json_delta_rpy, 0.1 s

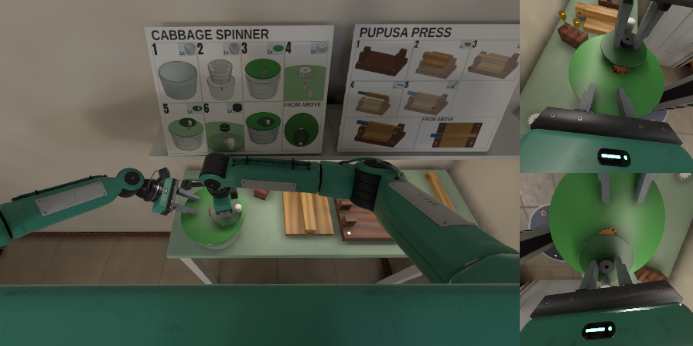R 468 111 1027, 1 0 -100, 98 18 1, 32. L 493 223 1004, 2 -75 -66, -100 -2 0, 40. Base. Head 0 54. Camera 127 2 1702, 58 0 -81, 0 -100 0

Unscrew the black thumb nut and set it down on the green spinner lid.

{"right": {"rotation": {"roll": 0.2, "pitch": 0.1, "yaw": -12.6}}}
